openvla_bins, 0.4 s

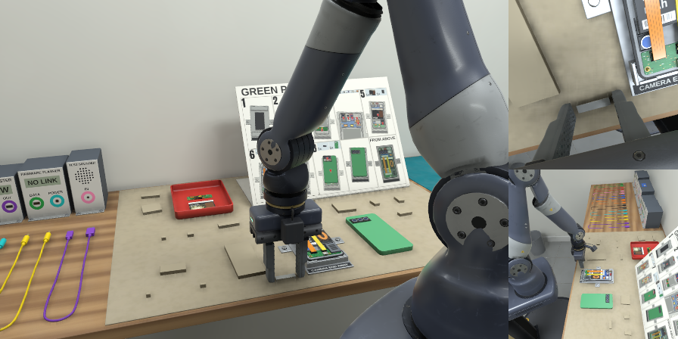R 53 174 724, 2 94 34, 97 -10 23, 43. Base. Camera 427, -3 -94 -34

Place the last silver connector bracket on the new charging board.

128 129 129 128 128 128 92 128 128 128
